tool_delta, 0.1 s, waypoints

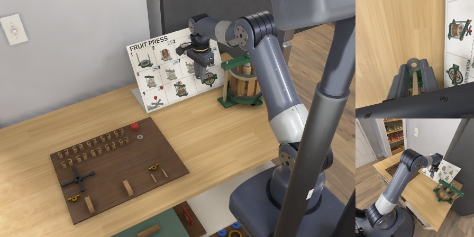R 56 843 1155, 0 100 1, -62 -1 78, 22. Base. Camera 1041, -3 68 73, 100 4 0

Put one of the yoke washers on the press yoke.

R399471447500499517494 B500500500
